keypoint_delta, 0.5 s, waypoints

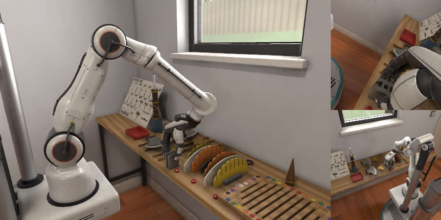R 9 497 954, -14 98 -10, -57 0 82, 29, tips 22 41 176, 33 91 178, 9 91 178, -14 57 90, -30 56 81. Base. Camera 555, -1 29 96, 100 4 0

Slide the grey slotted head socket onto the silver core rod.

R500474500491500512509500488t501518495i499492497m499490496r500501493l500502495 B500500500
